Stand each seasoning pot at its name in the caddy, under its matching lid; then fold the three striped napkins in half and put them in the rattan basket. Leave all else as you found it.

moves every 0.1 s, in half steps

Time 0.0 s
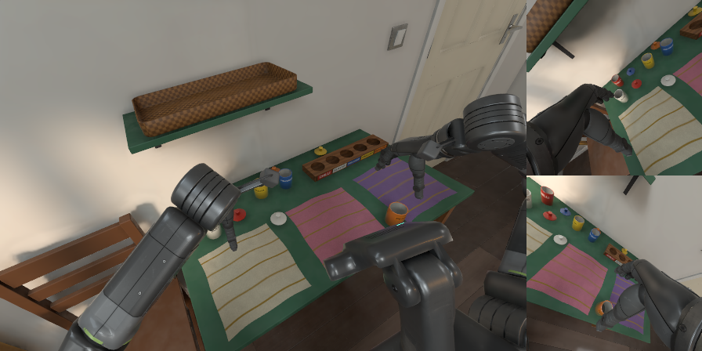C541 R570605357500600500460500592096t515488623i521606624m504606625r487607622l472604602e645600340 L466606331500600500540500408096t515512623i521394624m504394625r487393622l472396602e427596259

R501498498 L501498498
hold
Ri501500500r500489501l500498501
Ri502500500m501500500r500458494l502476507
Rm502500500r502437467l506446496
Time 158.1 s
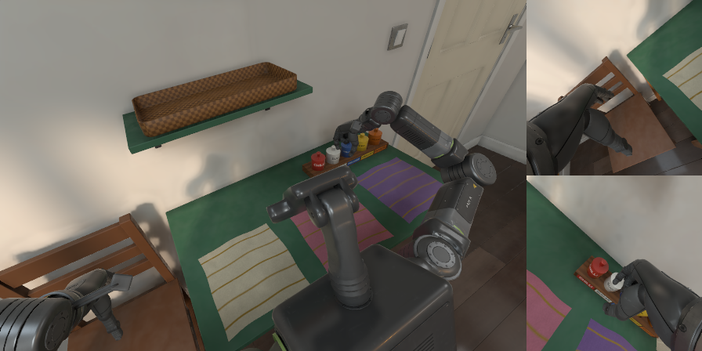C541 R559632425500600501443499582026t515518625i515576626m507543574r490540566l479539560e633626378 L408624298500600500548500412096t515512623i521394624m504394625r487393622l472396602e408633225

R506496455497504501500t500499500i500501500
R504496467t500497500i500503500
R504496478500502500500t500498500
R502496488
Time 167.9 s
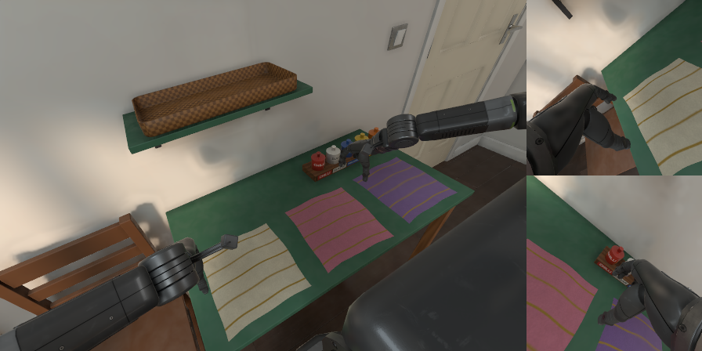C541 R562639404497600500449499586085t515497625i524596626m506598625r490540566l479539560e645563355 L448633320502600501546501411084t515503624i523404627m506403625r490460566l479461560e411554238

R504514467499504502500m500495500e507496494 L586518549501502498500t500497501i500496499m500502500
R504514467499504502500i500496500m500495500e507504492 L584518549t500488501i500499500m500506500r500500498l500500498
R506516468497504501500t500503500i500497500m500496500e510506491 L585518547503502499500t500498500i500500499m500503500r500500499l500500499
R506514466i500495500m500495500 L587518548t500499499i500505499m501504500r500500501
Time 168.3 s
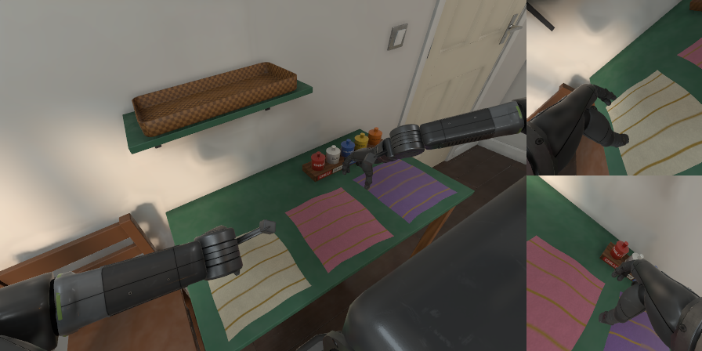C541 R563642398496600499452499588075t515501625i523591625m506591625r490540566l479539560e646563354 L465637330503600502545501411075t515496625i523404626m506408625r490460565l479461559e414558261

R504512467499504502500t500503500 L587518548i500507499r500500501l500500501
R504514465i500496500m500495500 L585518547501502498500t500494500i500498500m500505500r500499500l501500500e546530599
R504514467499504502500t500502500 L587518548t500498500i501500500m500502500r500499500e552528594
R504514467499504502500t500505500i500496500m500496500 L585516547t500497500i500503500m500503500r500500501e557526588
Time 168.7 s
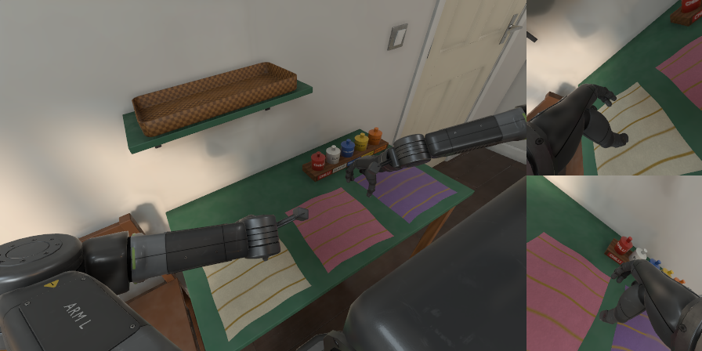C541 R564645392494600499454499589067t515504625i523586625m506586625r490540566l479539560e648564352 L482641340503600503544501410070t515494625i524406626m506412625r490459566l479461559e423564281

R504516467499504502500t500499500i500499500m500499500 L588518546503502499500t499500500i500506500m500501500r500501500e562532581
R504518467t500504500i500497500m500497500r500500499l500500499 L585518547t500492500i500499500m500505499r500500499e566532574
R502522471499502502500t500502500i500497500r500500501l500501500 L585518547t500499500i500499500m500502500r499500500l500500501e568530568
R502524473499502502500t500507500i500496500m500496500r500500501l500500501 L585516547501500498500t500497500i500505499m500504500r500500501e572526563
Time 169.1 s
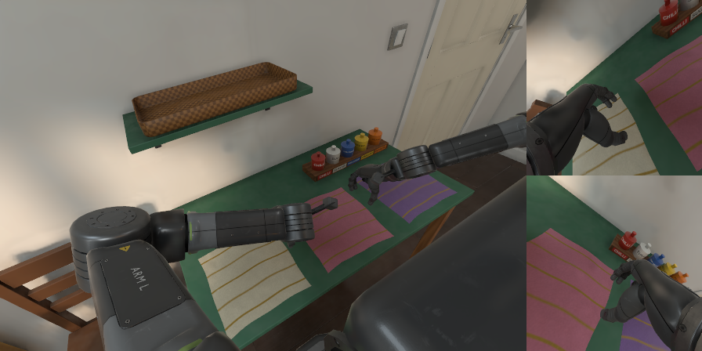C541 R565650386493600499456498590060t515507625i523582625m506582625r490540566l479539559e649566351 L500645350504600503543501410063t515490625i524409626m506415625r490460566l479461559e437570297

R502530477t500500499i500498500m500498500r501500500l500500501 L585516547501502496500i500509499e575526556
R502532484500502500500t501504500i500496500m500496500r500500497l500500498 L583520546t500497500i500509500m500504500e575528550
R500532489t500501500i500499500m500499500r500500499l500500499 L576530541503502499500t500491499i500501500m500505499r500500498l500500499e576532541
R498532493500502500500t500502500i500499500m500499500 L568542536t500499500i500502500m500501500r500500499e573538532
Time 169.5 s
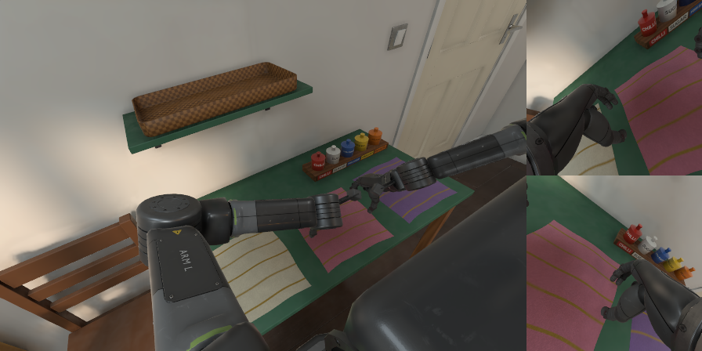C541 R565656383493600498457498590054t515511625i523579625m506579626r490540565l478539559e647569351 L516650359505600504542501409050t515484624i524417625m506421625r490460566l479461559e452576307

R500526496t500506499i500498499m500498499r499500500 L545550523t500497500i500504500m500502500e554538516
R499524497t500500499i500501500m500501500r500500501 L522554510t500503500i500502500m500499500e533536504
R499516497t500501500 L506544502m500499500l500500501e518526498
R499510497l501500501 L498530499
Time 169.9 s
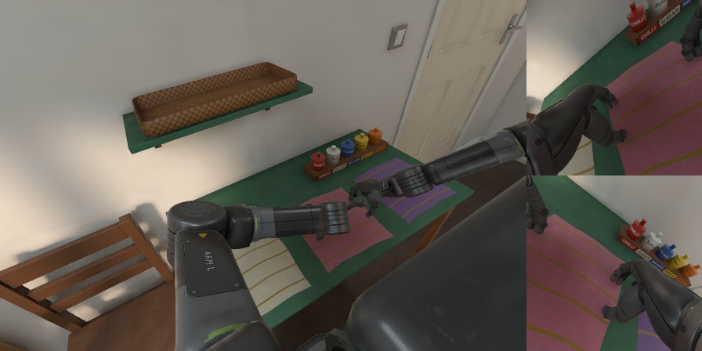C541 R565661383493600498458498591052t515513624i523580625m506580625r490540566l478539559e646571352 L521660362505600504542501409052t515487624i524419625m506420625r490460566l479461559e460583309

L499514497
hold
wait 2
R498498499
R498502499 L498502499
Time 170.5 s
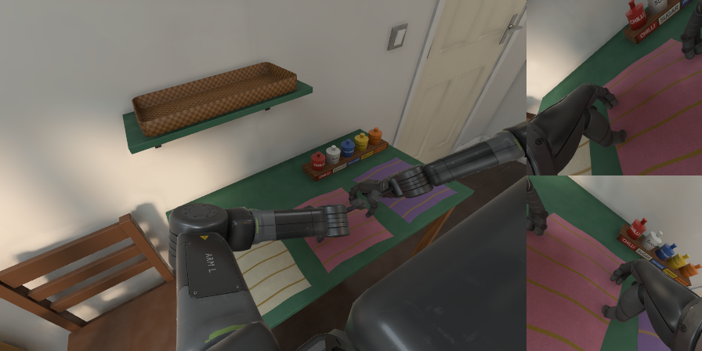C541 R566662383493600498458498591052t515513624i523580625m506580625r490540566l479539560e646571352 L521661362505600504542502409053t515487624i524419625m506420625r490460566l478461560e461584309

R498504499 L498504499
R499506497 L499506497
R499504497 L499506497
R499504497 L499506497
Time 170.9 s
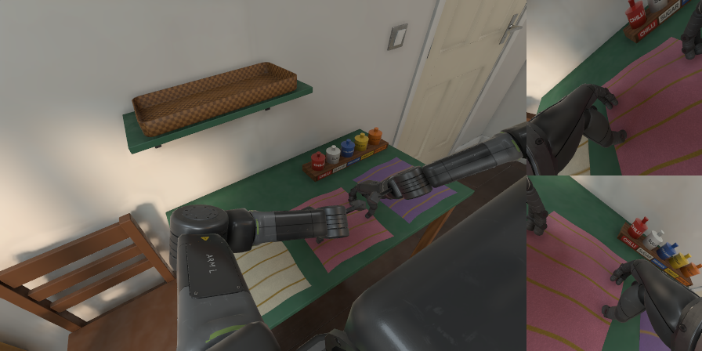C541 R566663383493600498458498591052t515513624i523580625m506580625r490540566l479539560e645572353 L521663362505600504542502409053t515487624i524419625m506420625r490460566l478461560e461585309

R498506499 L499506497
R498506499 L501504498
R499506497 L500504500
R499506497m501501500 L498506499
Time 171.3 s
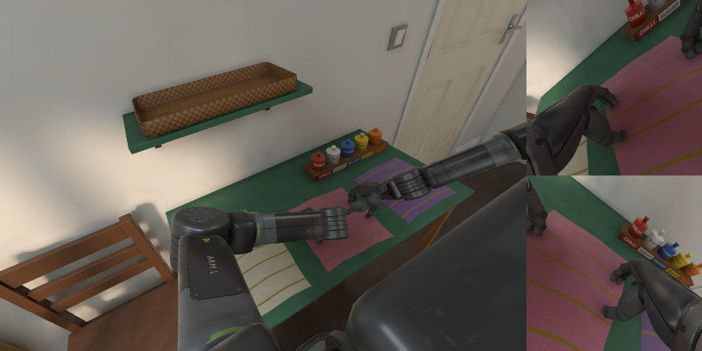C541 R565664383493600499458498591052t515513624i523580625m506580625r490540566l479539560e645573353 L521664362505600504542502409053t515487624i524419625m506420625r490460566l478461560e461586308

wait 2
R501504498 Lm500500501
L498504499t501500501
hold
Lm500499501
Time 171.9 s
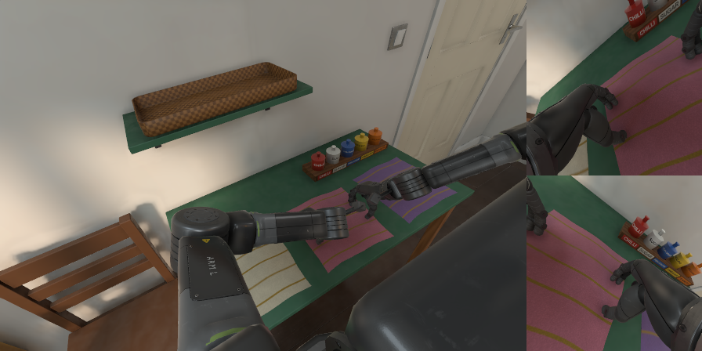C541 R566664383493600498458498591052t515513624i523580625m507580625r490540566l479539560e645573353 L521664362505600504542502409053t515487625i524419625m506420625r490460566l478461560e461586308

Lt501499500
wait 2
Rt500502500i500499500m500499500 Lt501498500i500501500m500501500
Rt500507500i500496500m500497500r500500499l500500499 Lt501492499i500504500m500504499r500500499l500500498
Rt500512499i500494499m500494499r500500497l500500497 Lt501486498i499507499m500507498r500500497l501500497
Rt501514498i500494499m500494499 Lt501484498i499507499m500508498
Rt501517497i500493499m499492498r500500497l501500497 Lt502481497i499507499m500508499r500500497l501499497
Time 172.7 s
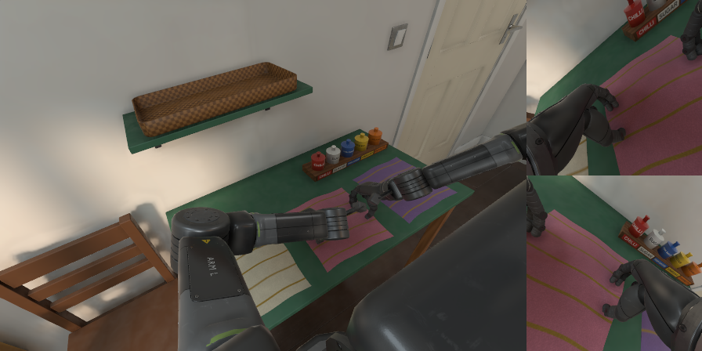C541 R566664382493600498458499591043t515517624i523574625m507575624r490540564l479539557e645572353 L521664361505600504542501409039t515480624i523426625m506426624r490460563l479461557e461586308

Rt501514498m499495499r500500497l501501497 L497502503t500503501i501498501m500497502r500500502l500500502
R497502503t500511499i500496500m500496500r500500497 Lt500503501i501499501m500498502r500500503
Rt499491502i500504501m500503502r500501504l499500503 L497504501t500508502i501498501m500496502r500500502l500500502
R497504501t500496502i500502501m500502502r500500505l500499505 Lt500502501i500501500m500500501r500500501l500500501
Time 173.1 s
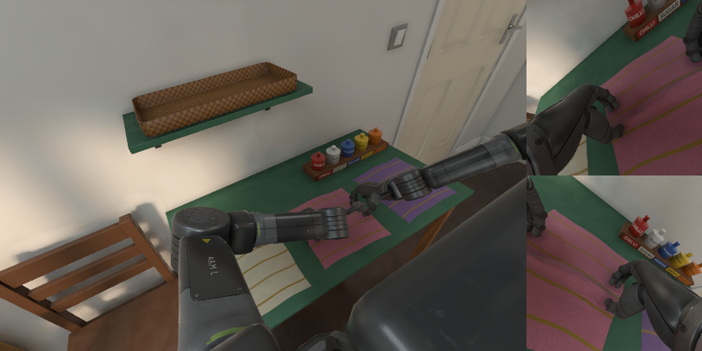C541 R566664383493600498458499591028t515527623i523569624m506570624r490540561l479540555e645573353 L521664362505600504542502409034t515476624i524426625m506428625r490460565l479461559e461586308

Rt500501500i500499500m500500501r500500502l500500502 Lt500496500i500503500m500502500r500500499l500500499
R499504497t501507499i500495500m500497500r500500497l500501498 Lt501491498i499506499m500504499r500500497l500500497
Rt501508498i500495499m500496499l501500497 Lt501488498i499507499m500506499l501500497
Rt501513497i499494499m500494498r500500497l501500498 Lt502483496i499508498m500509498r500500497l501499497
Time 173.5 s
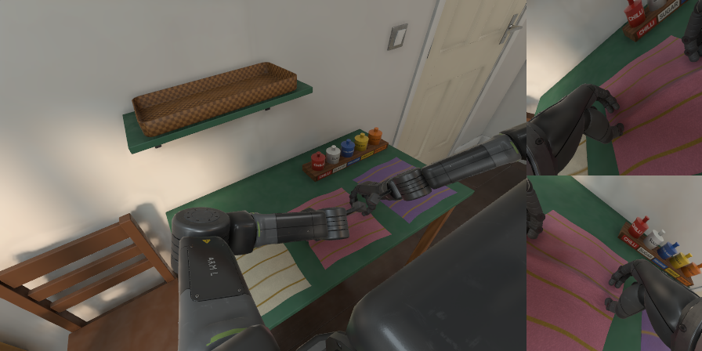C541 R565664383493600499458498591025t516530623i523567625m506571625r491540562l479540556e645573353 L521664362505600504542501409025t515472623i523432625m506431624r490460563l479461556e461586308

Rt501510498i499495499m500493499r500500497l500500498 Li500506499r500500497
Rt500506499l500500498 Lt500494498l500500498
R500504494t500501500r499500497l500500498 Lt499502501m500503500r500500497l500500498
Rt499497501m500497500l500501498 Lt499506503i500499501m500501501l500500498
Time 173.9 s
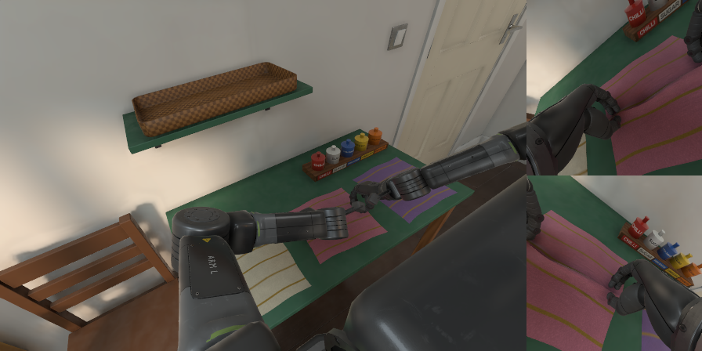C541 R565664384492600499458498591011t516539621i523563624m506567624r491540560l479540554e645573353 L521664363505600504542502409007t517459620i523437624m506435623r491460560l479460554e461586308

Rt499495502i501501501m500498501r500501498 L500504494t499506503i500498501r499499498l500499498
Rt499494502m500499501 Lt499505502r499498500l500499499
Ri501501501r500501501l500500501 L500506496m500501501l500499501
Lt499505501l500500501
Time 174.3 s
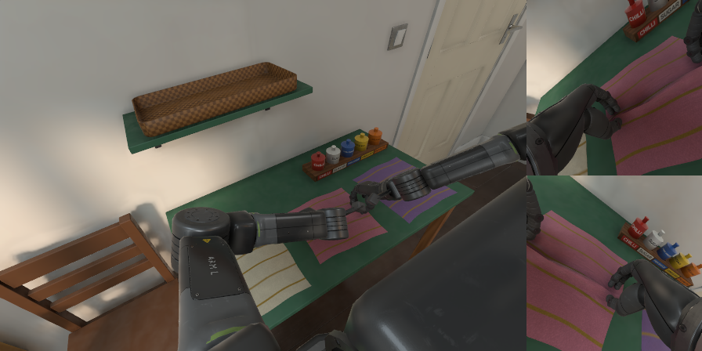C541 R565664384492600499458497591016t515534623i524564625m506567624r490541558l478541553e645573353 L521664363505600505542502409012t516463623i523436625m506435624r490459558l478459552e461586308

Rt500495501i500501500r500500503l501499503 Lt499507501m500500501r500500502l500500502
Rt500498501i500499500m500500501r500499507l501498506 L500506494t499508502i501500501r500501508l501502507
Rt500503500i500497500m500498500r500499505l501499504 Lt499506502i501498501m500498502
Rt500507499i499495499m500496499r500501499l500501499 L500504494t500500501i501500500m500500501r500501503l500501503
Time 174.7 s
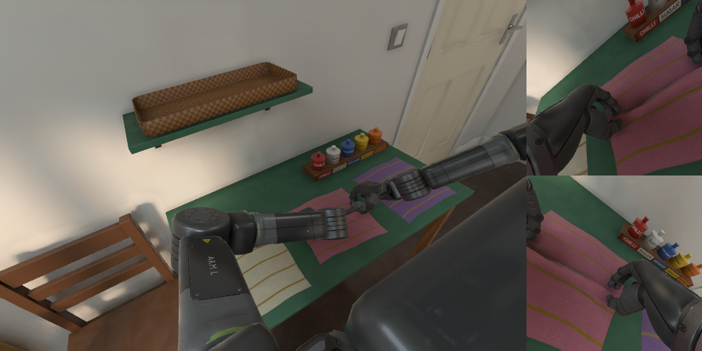C541 R565664384492600499458497591017t515534623i524564625m506567624r490540563l479539558e645573353 L521664363505600505542502409014t515465623i523436625m506436624r490459564l479461558e461586308

Rr500500497l501500497 Lt500498500i500501499m500501500r500500497l500500498
Rt501510497i499496499m500493499r500500497l500500498 Lt500494498i499504499m500504499r500500497
Ri500497499r500500497l500500498 Lt501492498i499505499m500506499r500500497l501499497
Rt502512495i500494498m500493498l500500498 Lt501487495i499507498m499509497r500500497
